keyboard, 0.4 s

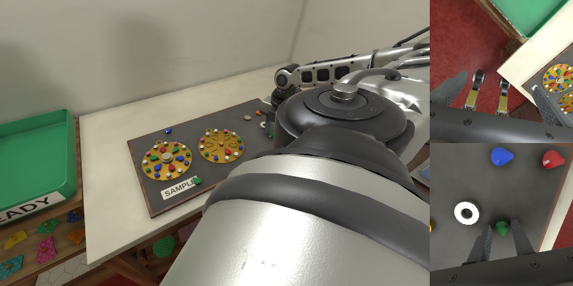R 207 440 492, 0 100 0, 77 0 -64, 32. L -359 160 141, 0 100 0, 50 0 87, 110. Base. Head -60 45. Camera 1249, 0 71 71, 100 0 0

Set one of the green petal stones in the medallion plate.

R> f2
